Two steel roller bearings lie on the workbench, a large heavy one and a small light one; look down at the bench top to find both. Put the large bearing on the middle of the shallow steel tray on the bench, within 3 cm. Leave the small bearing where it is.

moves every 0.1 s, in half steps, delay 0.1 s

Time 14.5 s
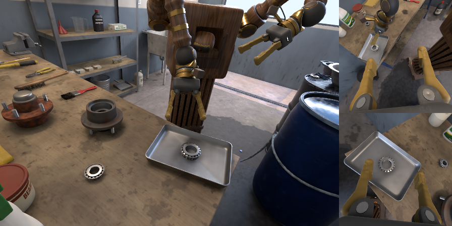C534 R520577363506572431400501492100e489470430 L571534406425566494486493599100e638458474

hold
hold
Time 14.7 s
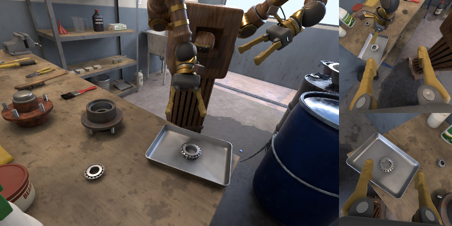C534 R520575364506572431400500492100e490468432 L571534406425566494486493599100e638459474

hold
hold
hold
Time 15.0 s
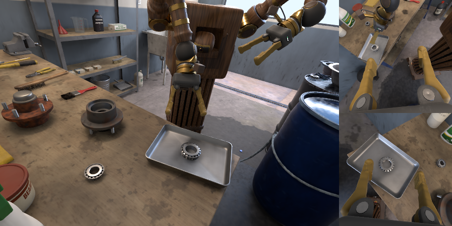C534 R520574364506572431400500492100e490467433 L571534406425566494486493599100e638459474

R498500504
R498502504
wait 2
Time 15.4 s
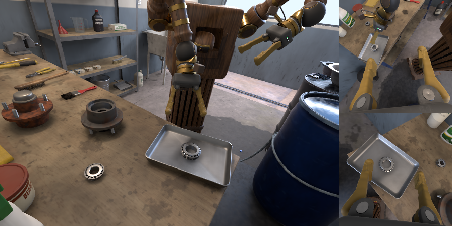C534 R520575364506572431400500492100e490467432 L571534406425566494486493599100e638459474

hold
hold
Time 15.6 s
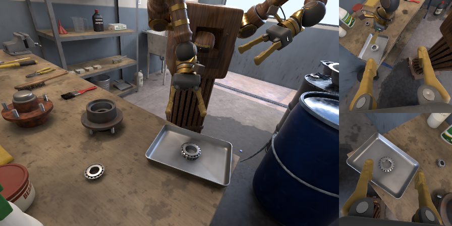C534 R520575364506572431400500492100e490468432 L571534406425566494486493599100e638459474

hold
hold
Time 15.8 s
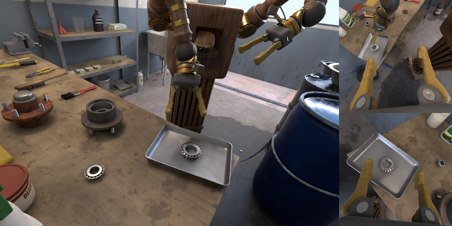C534 R520575364506572431400500492100e490468432 L571534406425566494486493599100e638459474

hold
hold
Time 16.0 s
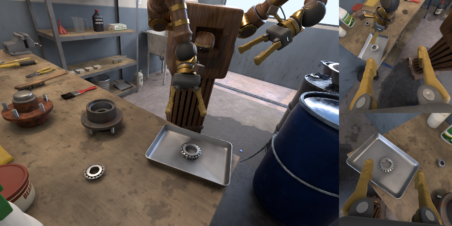C534 R520575364506572431400500492100e490468432 L571534406425566494486493599100e638459474

hold
hold
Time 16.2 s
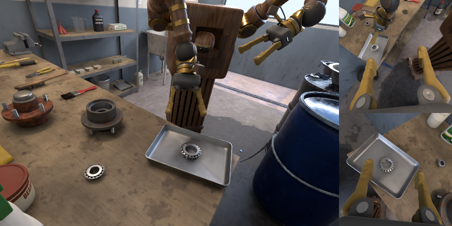C534 R520575364506572431400500492100e490468432 L571534406425566494486493599100e638459474

done
